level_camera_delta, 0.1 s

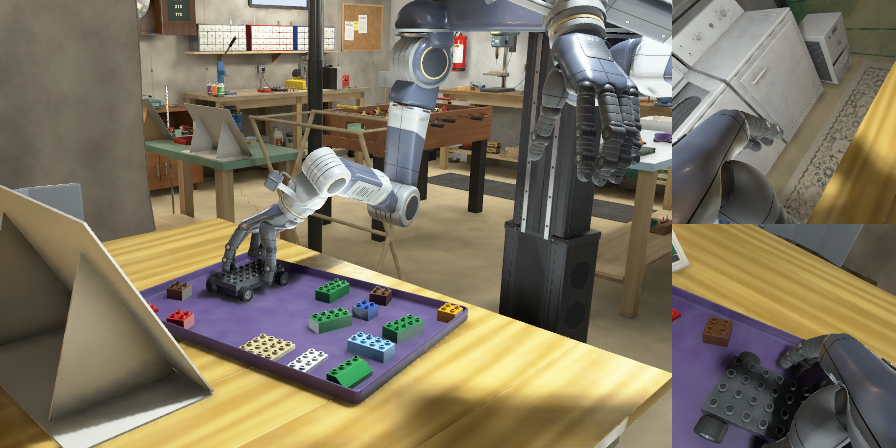R -158 419 1153, -21 94 -26, -80 -1 60, 83, tips 15 -2 124, 24 96 126, 6 96 125, -10 40 66, -22 39 60. L 247 127 711, -16 99 -2, -19 -1 98, 96, tips 15 12 123, 21 -106 124, 4 -106 125, -13 -107 122, -28 -104 102. Base. Camera 1426, 0 27 96, 100 -1 0

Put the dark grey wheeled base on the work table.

R500500500500500500493t500505500i500496500m500495500r500500500l500500500 L500500500500500500500 B500500500
